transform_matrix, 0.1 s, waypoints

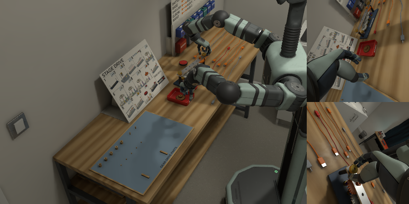R 404 -509 101, 0 0 -100, -98 21 0, 30, tips 12 18 105, 20 60 105, 5 60 105, -9 35 51. L 497 -24 138, 0 0 -100, -45 89 0, 40, tips 13 -13 105, 20 -65 105, 6 -66 106, -9 -34 55. Base. Camera 479 1378 1203, 11 -78 -62, -99 -9 -7
right matrix: -0.212 -0.977 0.003 0.404 -0.977 0.212 0.002 -0.509 -0.002 -0.003 -1.000 0.101; gripper: 0.030; thumb: 0.012 0.018 0.105; index: 0.020 0.060 0.105; middle: 0.005 0.060 0.105; ring: -0.009 0.035 0.051
left matrix: -0.892 -0.452 0.000 0.497 -0.452 0.892 -0.001 -0.024 0.000 -0.001 -1.000 0.138; gripper: 0.040; thumb: 0.013 -0.013 0.105; index: 0.020 -0.065 0.105; middle: 0.006 -0.066 0.106; ring: -0.009 -0.034 0.055
base: 0.000 0.000 0.000

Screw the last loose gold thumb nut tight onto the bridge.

right matrix: 0.599 -0.801 -0.001 0.403 -0.801 -0.599 -0.003 -0.511 0.002 0.002 -1.000 0.101; gripper: 0.029; thumb: 0.012 0.019 0.105; index: 0.020 0.059 0.105; ring: -0.008 0.034 0.055
left matrix: -0.892 -0.452 0.003 0.496 -0.452 0.892 -0.004 -0.024 0.000 -0.005 -1.000 0.139; gripper: 0.041; thumb: 0.013 -0.012 0.105; index: 0.020 -0.066 0.105
base: 0.000 0.000 -0.001
